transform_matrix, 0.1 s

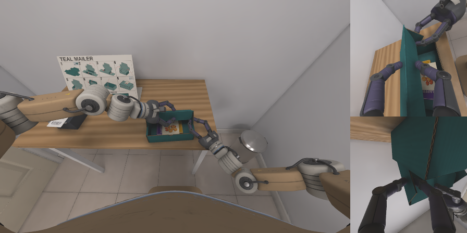R 431 -88 969, 85 53 2, -53 85 0, 7, tips 0 -11 145, 0 13 147. L 434 10 1016, 39 -70 -61, -86 -3 -52, 26, tips 0 22 145, 0 -20 146. Base. Head 0 52. Camera 93 0 1433, 62 0 -79, 0 -100 0
right matrix: 0.016 -0.529 0.849 0.431 0.010 0.849 0.529 -0.088 -1.000 0.000 0.019 0.969; gripper: 0.007; thumb: 0.000 -0.011 0.145; index: 0.000 0.013 0.147
left matrix: -0.344 -0.856 0.385 0.434 -0.717 -0.026 -0.697 0.010 0.606 -0.516 -0.605 1.016; gripper: 0.026; thumb: 0.000 0.022 0.145; index: 0.000 -0.020 0.146
base: 0.000 0.000 0.000
head: 0.000 0.902

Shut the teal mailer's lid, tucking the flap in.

right matrix: 0.015 -0.529 0.848 0.429 0.010 0.849 0.529 -0.089 -1.000 0.000 0.018 0.968; gripper: 0.024; thumb: 0.000 -0.020 0.146; index: 0.000 0.020 0.146
left matrix: -0.221 -0.939 0.263 0.432 -0.711 -0.029 -0.702 0.010 0.667 -0.342 -0.662 1.016; gripper: 0.056; thumb: 0.000 0.039 0.145; index: 0.000 -0.036 0.145
